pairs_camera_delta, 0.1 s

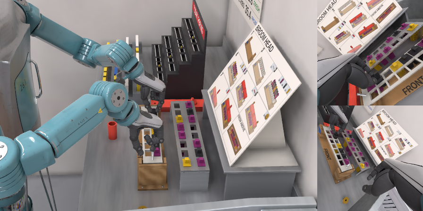R -30 113 1150, -1 85 52, 88 -24 41, 9, tips 15 30 124, 16 64 125, 6 44 74. L -16 11 1469, 0 86 52, -100 4 -7, 1, tips 15 -35 124, 16 -58 126, 7 -45 63. Base. Camera 899, 2 -85 -52

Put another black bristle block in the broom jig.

R: position x=+0 y=+0 z=+0 grip=-1 thumb thumb_x=+0 thumb_y=-1 thumb_z=+0 index index_x=+0 index_y=+1 index_z=+0 middle middle_x=+0 middle_y=+0 middle_z=+0 | L: position x=-1 y=+9 z=+6 rotation rx=-0.1 ry=+0.0 rz=-0.1 grip=-1 thumb thumb_x=+1 thumb_y=-8 thumb_z=-2 index index_x=+1 index_y=+8 index_z=-3 middle middle_x=+0 middle_y=+0 middle_z=+0 | base forward=+0 left=+0 turn_left=+0.0
